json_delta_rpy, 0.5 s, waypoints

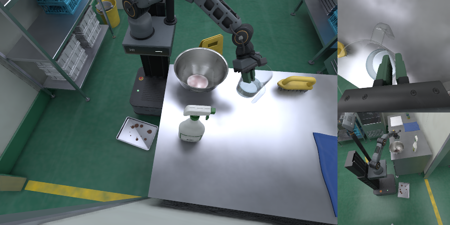R 453 582 983, 47 39 -79, 58 -81 -6, 11. Camera 941 307 1551, -45 -9 -89, -12 99 -4

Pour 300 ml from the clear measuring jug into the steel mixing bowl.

{"arm": {"position": {"x": 4.0, "y": -2.9, "z": 64.0}, "rotation": {"roll": 0.0, "pitch": -0.5, "yaw": -2.3}, "grip": 0.00}}
